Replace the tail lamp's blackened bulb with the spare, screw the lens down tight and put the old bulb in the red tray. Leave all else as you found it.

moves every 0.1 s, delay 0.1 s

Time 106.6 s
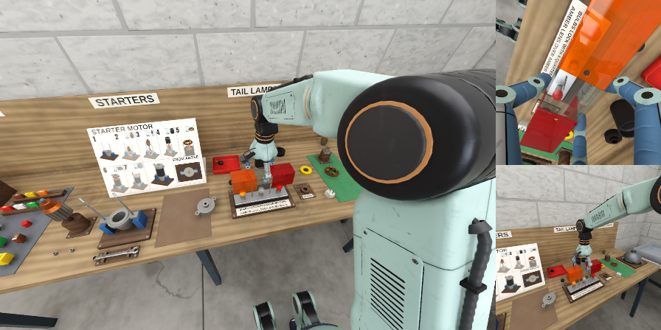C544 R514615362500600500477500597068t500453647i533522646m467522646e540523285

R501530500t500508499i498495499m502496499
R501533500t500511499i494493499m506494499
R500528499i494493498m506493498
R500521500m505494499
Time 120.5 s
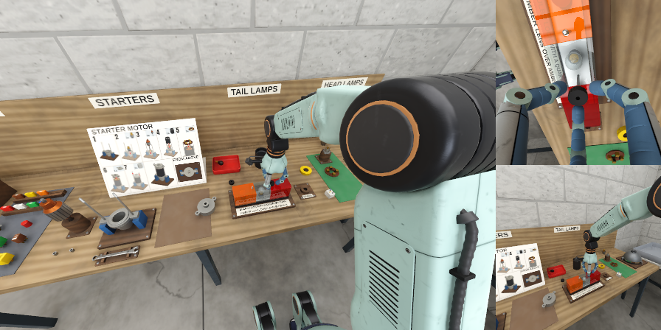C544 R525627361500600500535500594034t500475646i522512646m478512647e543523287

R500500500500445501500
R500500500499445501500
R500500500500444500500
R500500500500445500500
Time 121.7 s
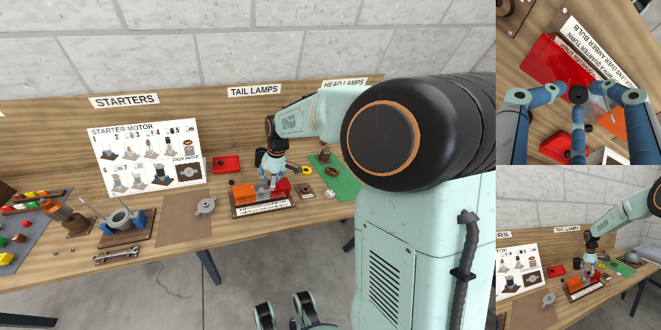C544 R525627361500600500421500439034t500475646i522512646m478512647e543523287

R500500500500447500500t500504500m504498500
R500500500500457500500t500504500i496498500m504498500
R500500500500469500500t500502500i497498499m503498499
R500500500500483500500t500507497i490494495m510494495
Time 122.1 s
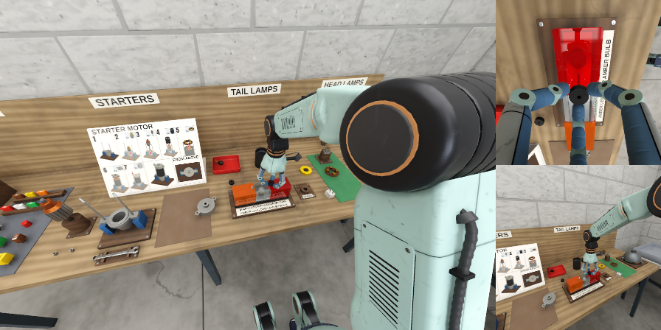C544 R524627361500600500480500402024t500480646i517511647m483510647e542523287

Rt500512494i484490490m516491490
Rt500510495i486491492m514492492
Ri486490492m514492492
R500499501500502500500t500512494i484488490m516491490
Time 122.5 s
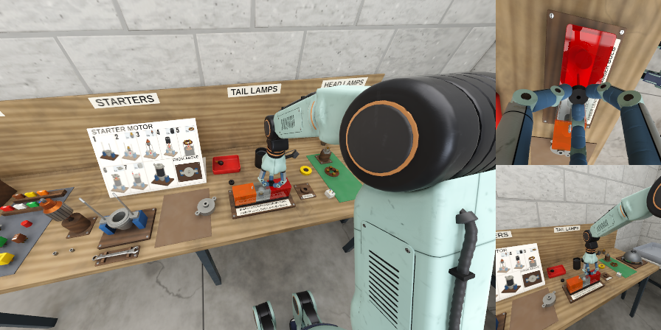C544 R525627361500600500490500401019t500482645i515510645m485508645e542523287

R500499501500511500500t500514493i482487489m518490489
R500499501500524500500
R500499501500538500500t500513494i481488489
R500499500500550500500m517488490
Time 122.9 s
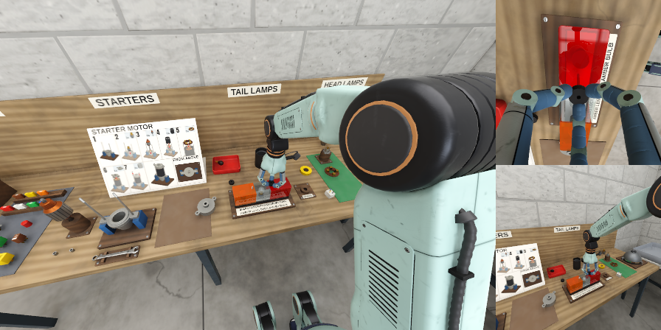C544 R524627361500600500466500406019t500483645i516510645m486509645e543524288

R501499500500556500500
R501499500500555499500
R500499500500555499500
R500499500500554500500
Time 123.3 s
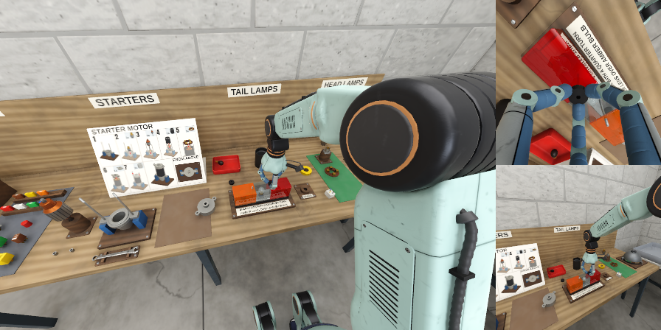C544 R525627361500600500412500452019t500482645i515509645m486509645e543523287

R500499500500554500500
R500499500500555499500
R500499500500556499500
R500499500500556500500
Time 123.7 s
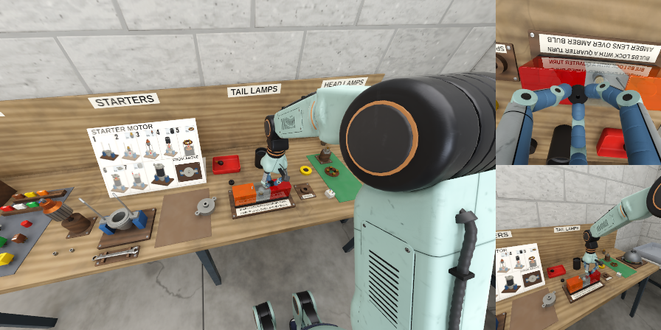C544 R525627361500600500409500541019t500482646i515509645m486508645e542523287

R500499499500554500500
R500499499500556500500
R500499499500556500500
R499499499500555500500
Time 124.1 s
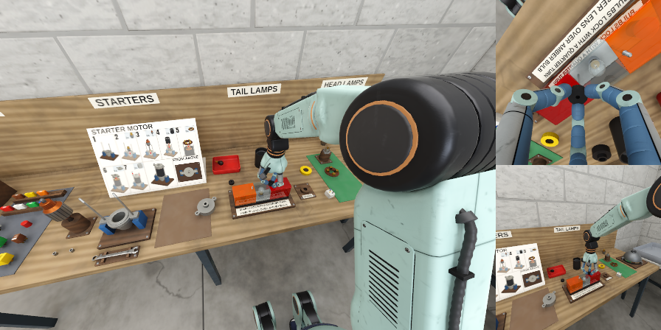C544 R525627361500600500469500595019t500482646i515509645m485508645e543523287

R499499500500555499500
R499499500500556499500
R499499500500556500500
R499499500500556500500
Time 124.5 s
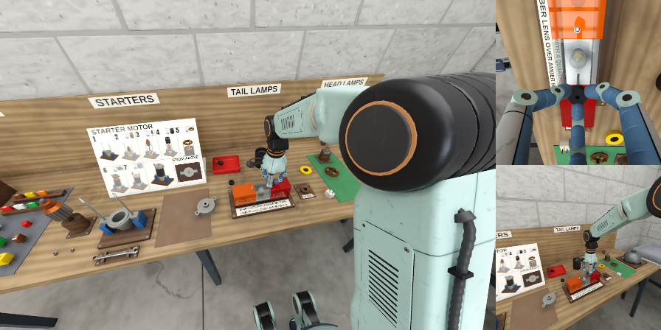C544 R525627361500600500549500587019t500482646i514509645m485508646e542524288

R499499500500554500500
R498499500501555500500
R498499500501555499500
R498499500500556499500
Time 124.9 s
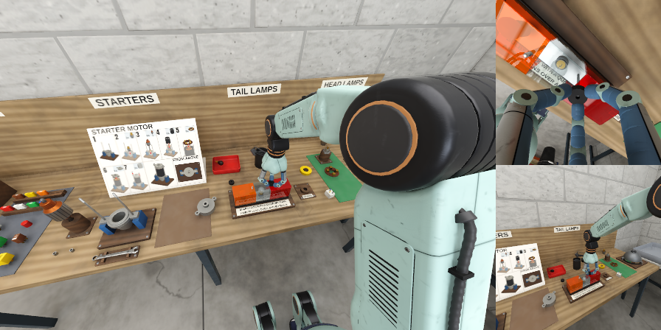C544 R525627361500600500597500523019t500482645i514510645m485508646e542523287

R499499501500555500500t500514493i483488489m518488488
R499499501501553500500t500511495i487491492m514491492
R499499501501544500500t500504499i495497498m505497498
R499499501500529500500t500499500i501500500m499501500
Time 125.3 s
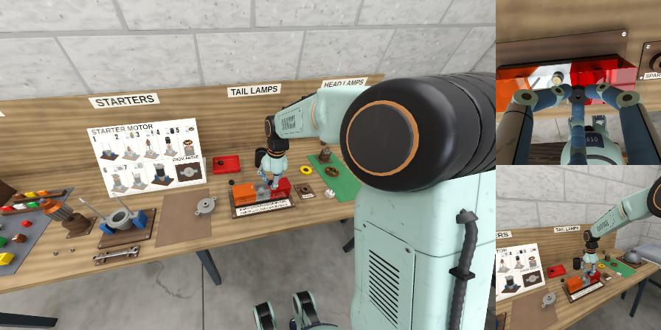C544 R525627361500600500584500446019t500482645i515510646m485508646e543523287

R499499501500506500500t500497500i502501500m497501500
R500500501500482500500t500495500i503502500m496501500
R500500501500462500500t500496500
R500500500500450500500t500498500
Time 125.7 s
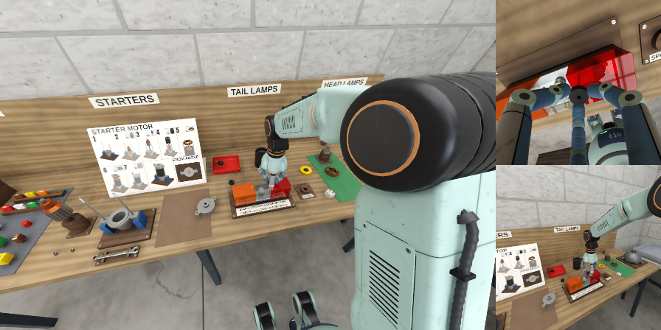C544 R525627361500600500586500449027t500478646i518512646m482510646e543523287

R500500500500447500500t500499500i502500500m498502500
R500500500500445501500t500498500i503500500m498502500
R500500500500445501500m498502500
R500500500500444500500
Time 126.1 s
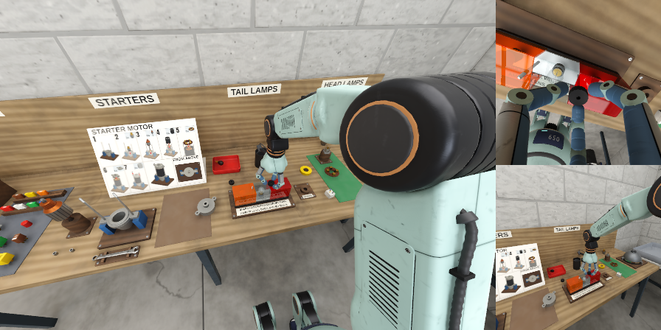C544 R525627361500600500596500527032t500476646i520512646m479512646e543523287

R500500500500445500500t500499500i501500500
R500500500500445500500t500499501
R500500500500445500500
R500500500499444501500
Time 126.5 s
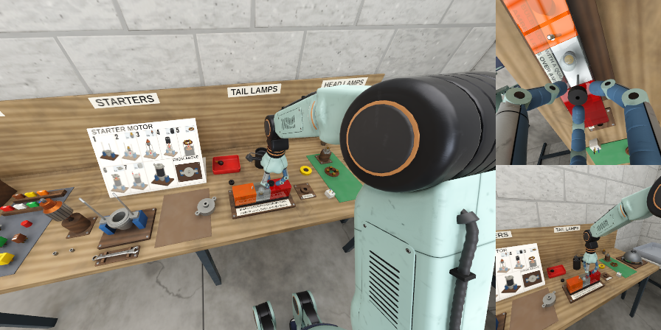C544 R525627361500600501546499589034t500475646i521512646m478513646e543523287

R500500500499444501500
R500501500500445500500
R500500500500444500500
R500500500500445500500
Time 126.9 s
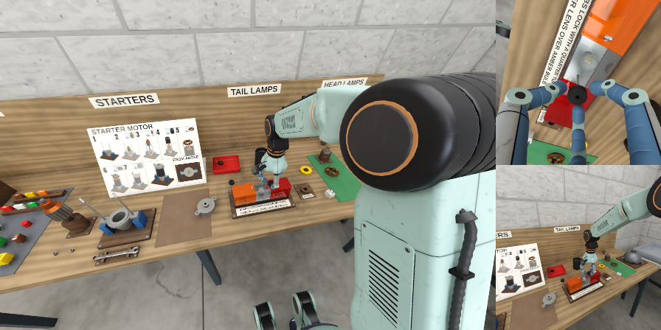C544 R525627361500600500465500594034t500474647i521512646m478513646e542523287

R500500500500445501500
R500500500500444501500
R500500500500445500500
R500500500500445500500
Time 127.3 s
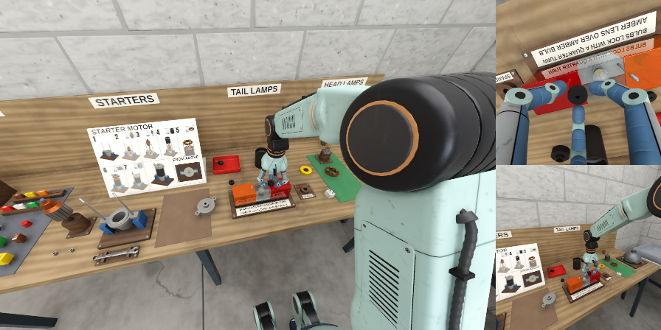C544 R525627361500600500407500537034t500474647i521512646m478513646e543523287

R500500500500444500500
R500500500500444500500
R500500500500445500500
R500500500500445501500t500505500i497498500m504498500
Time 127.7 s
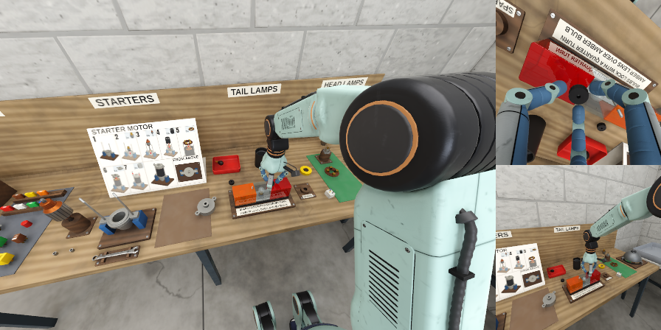C544 R525627361500600500410500456034t500474647i521512646m478513646e542523287

R500500500500445501500
R500500500500447500500t500505500i497498500m504498500
R500500500500457500500t500504500i496498500m504498500
R500500500500469500500t500503499i498499499m502498499
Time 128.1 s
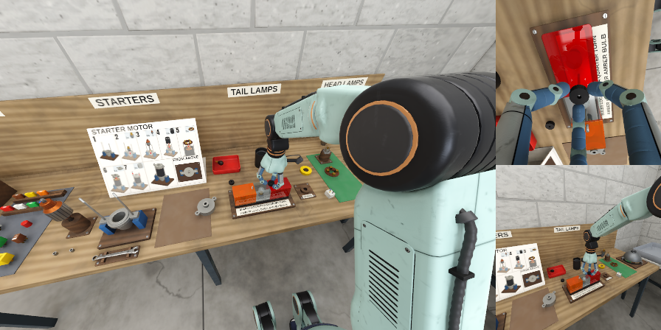C544 R525627361500600500469500405026t500480647i519511646m482511646e542523287

R500500500500483500500t500508497i491495496m509494496
Rt500513494i484490491m516491491
Rt500514493i483489490m518491490
Rt500512494
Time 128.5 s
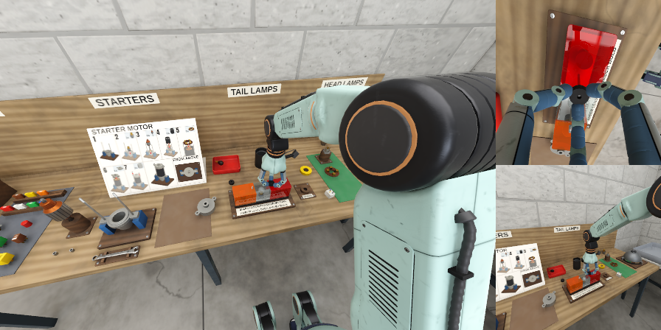C544 R524627361500600500490500400019t500483646i516510646m485508645e542524287

R500499500500502500500m516492491
R500499500500512500500
R500499500500524500500
R501499500500538500500
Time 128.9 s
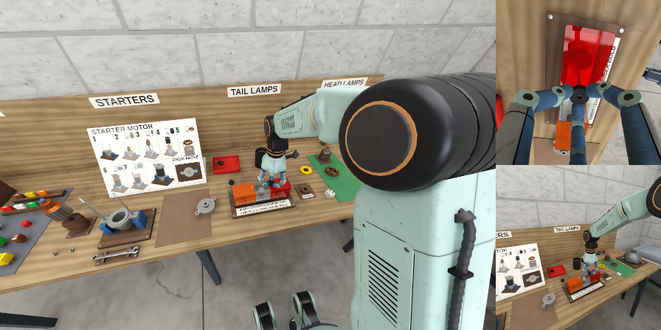C544 R524627361500600500478500403019t500484645i516509645m485508645e542524287

R501499499500549500500
R500499499500554499500t500513493i481490489m517491490
R500500499500555499500t500515492i480489488m518491489
R500499499500554500500
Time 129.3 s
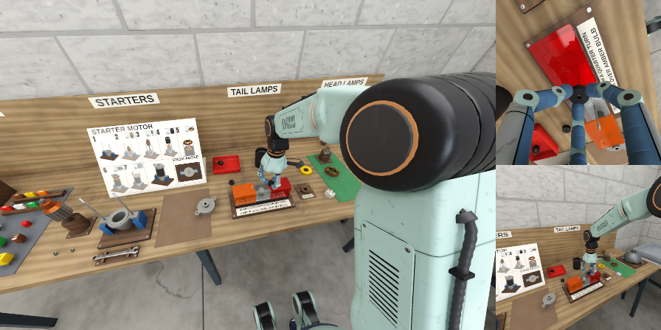C544 R525627361500600500418500442019t500483646i516509645m485508645e542523287

R500499499500556500500
R499499499500555500500
R499499499500555500500
R499499499500555500500
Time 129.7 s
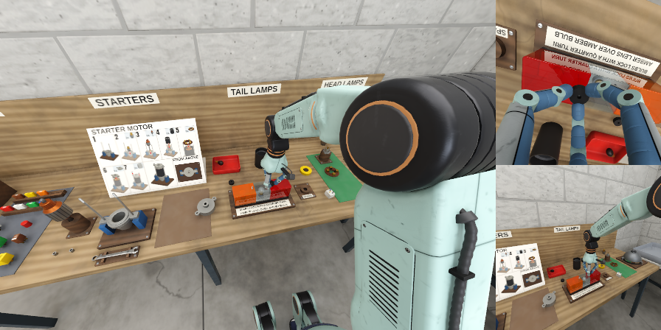C544 R525627361500600500402500522019t500483646i516509645m485508645e543523287

R499499500500554499500
R498499500500556500500
R498499500500555500500
R498499500500556500500
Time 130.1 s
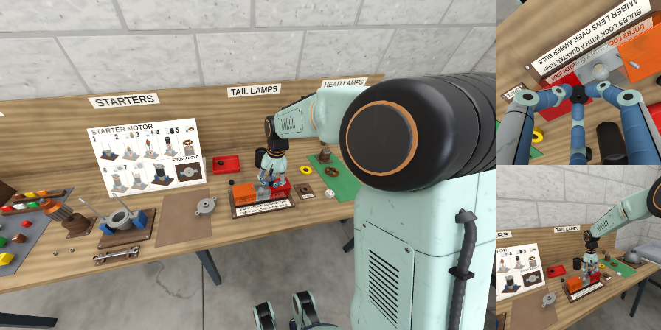C544 R525627361500600500450500587019t500483646i516509645m485507645e542523287

R498499500500555500500
R498499501500556500500
R498499501500555500500
R498499501500556499500
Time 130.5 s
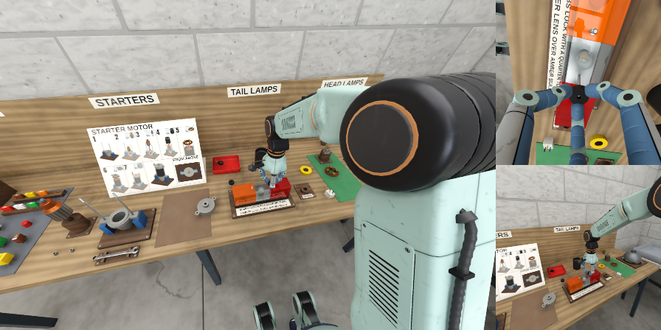C544 R525627361500600499530501595019t500483646i516509645m485507645e542524288

R499499501501555499500
R499499501501556500500
R499499501500555500500
R499499502500555500500
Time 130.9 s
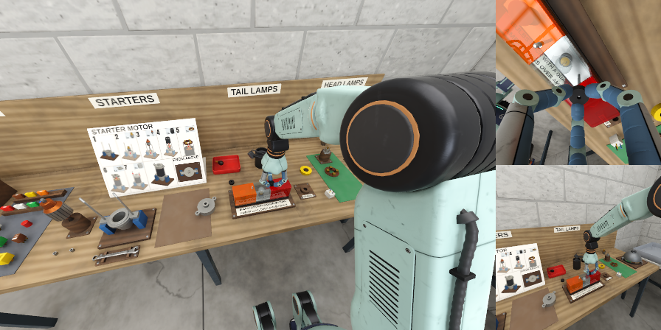C544 R525627361500600500591500542019t500483645i516509645m485508645e543523287

R499499502500555499500
R500499501501556499500
R500499501501554499500t500511494i486492492m515494492
R500499501500543500500t500504499i495497498m505498498
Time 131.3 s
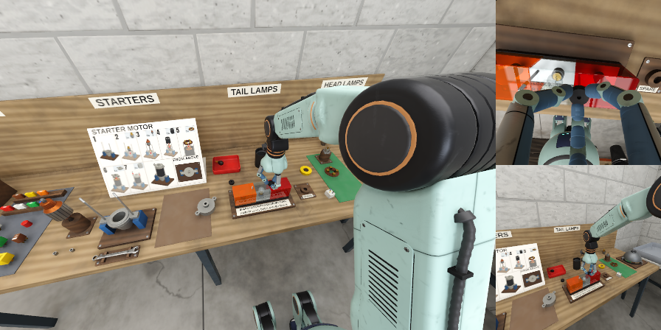C544 R525627361500600500592500461019t500483645i516509645m485508645e543523287

R500499501500529500500t500499500i501501500m499500500
R501499501500506500500t500497500i502501500m497501500
R500500501500482500500t500495500i503502500m496502500
R500500500500462500500
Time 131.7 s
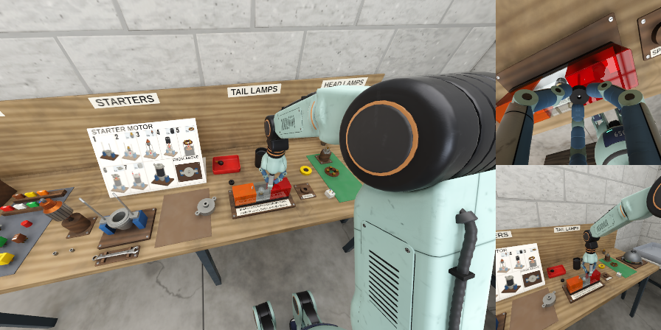C544 R525627361500600500578500438024t500481646i517511646m482509646e543524288

R500500500500450500500t500498500
R500500500500446501500t500498500
R500500500500444501500t500498500i502500500m499501500
R500500500500444500500t500497501i502501501m499502501
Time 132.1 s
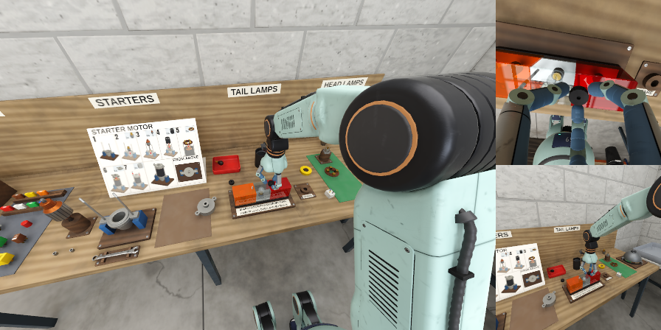C544 R524627361500600500600500506030t500477646i520512646m480511646e543523287

R500500500500444500500m498502501
R500500500500445501500
R500500500500446501500i501500500
R500500500500445500500
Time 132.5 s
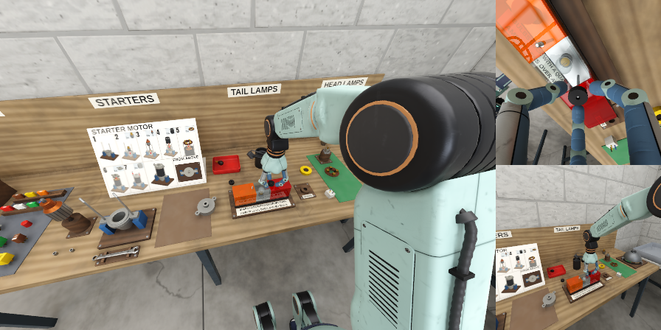C544 R525627361500600500570500572034t500475647i521513647m478512647e543523287

R500500500500444500500
R500500500500445500500
R500500500500445500500
R500500500500444500500
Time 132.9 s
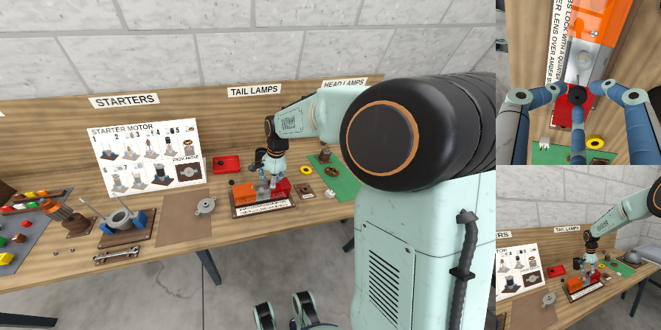C544 R525627361500600500484500599034t500475647i522512646m478512647e542523287

R500500500499445500500
R500500500499445500500
R500501500500445501500
R500500500500445501500
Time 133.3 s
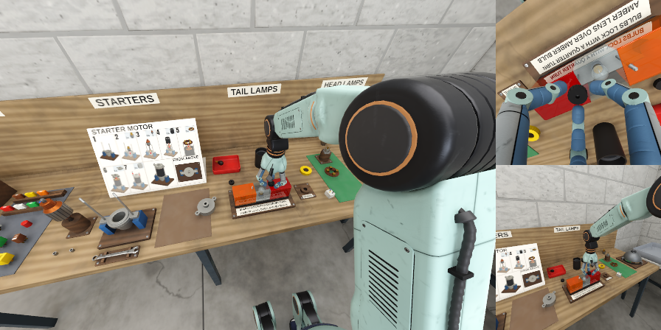C544 R525627361500600500422500563034t500475647i522512646m478512647e542524287

R500500500500444500500
R500500500500446500500
R500500500500446500500
R500500500500445501500
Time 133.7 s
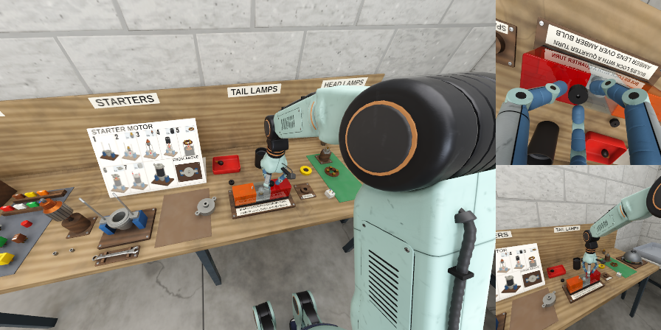C544 R525627361500600500401500486034t500475647i522512646m478513647e543524287

R500500500500444501500t500505500i496498500m505498500
R500500500500445500500
R500500500500447500500t500505500i496498500m505497500
R500500500500456500500t500503500i496498500m503498500
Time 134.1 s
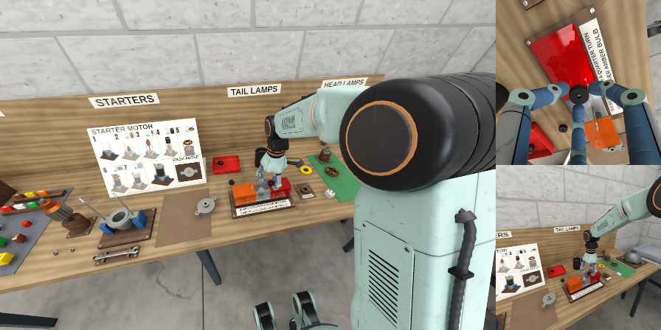C544 R524627361500600500452500412027t500479647i519511646m482511647e542524288

R500500500500468500500t500504498i495497497m505496497
R500500500500483500500t500510495i487492493m513493493
Rt500514493i483490490m517490490
Rt500510495i487492493m513494493
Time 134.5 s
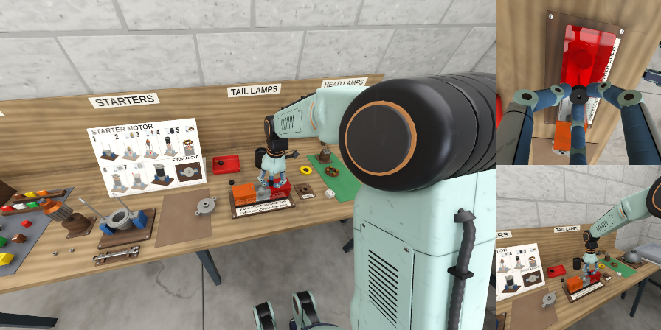C544 R525627361500600500490500400020t500482646i516510645m485508645e542524288

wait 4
R501498500
hold
hold
R500498500500511500500t500510495i487490492m515494492
R500498500500525500500t500512494i485489491m517493491
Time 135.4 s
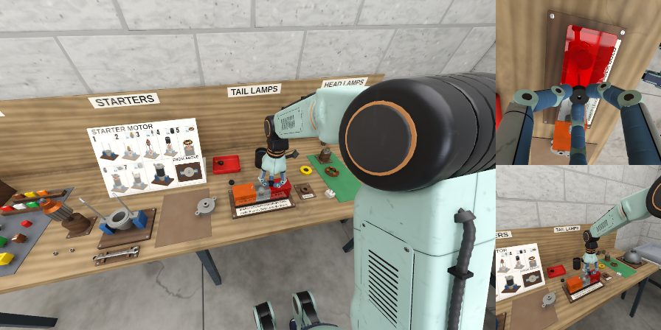C544 R525627361500600500488500401020t500483645i516510645m485508645e543524288

R500499499500539500500t500512495m516493492
R500499499500549500500i484491492m515491492
R501498499500554500500t500513494i482492491m515490491
R500499500500555499500t500515492i479491489m517489489
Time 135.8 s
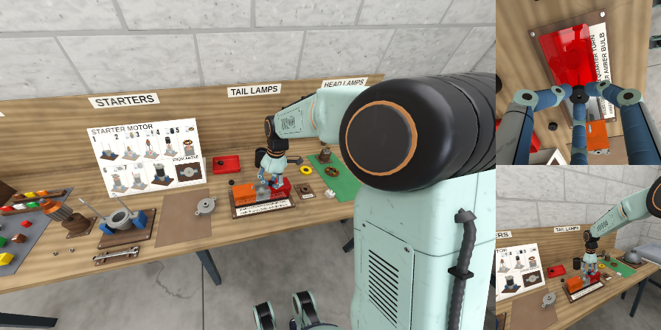C544 R525627361500600500432500427019t500482646i517508646m486509645e543523287

R500499500500554499500t500517491i477490487m520487487
R500498499500555500500t500518490i477489485m521487486
R500499499500554500500
R499499500500556500500i477489486
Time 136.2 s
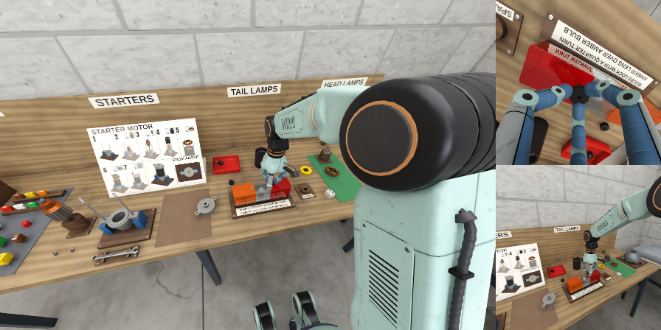C544 R525627361500600500401500489019t500483646i516508645m486508645e543523287

R499498500500556499500
R499498500500555499500
R499498500500554500500
R499498500500555500500
